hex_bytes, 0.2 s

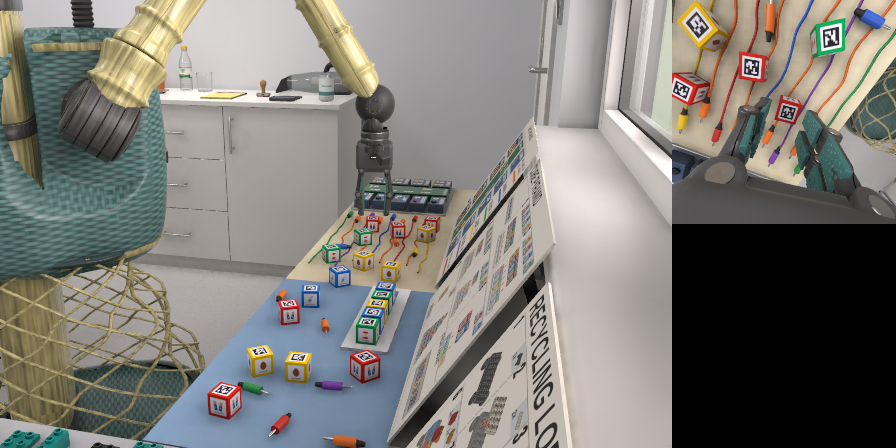R 87 411 1476, 0 100 0, -100 0 8, 44. Base. Camera 1168, 0 29 96, 100 0 0

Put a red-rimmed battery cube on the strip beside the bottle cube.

8078138B38018007D09B5800800800
